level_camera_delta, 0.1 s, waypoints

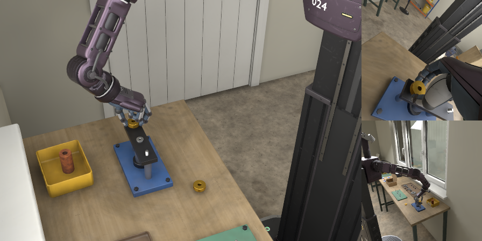R -120 827 953, 0 100 0, 97 0 22, 22, tips 13 22 104, 21 56 105, 6 57 105, -8 35 48, -18 35 43. Base. Camera 939, 0 65 76, 100 0 0

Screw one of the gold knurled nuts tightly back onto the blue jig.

R500500501499600500485t504526490i497486496m499487495r500501499l501499501 B500500500
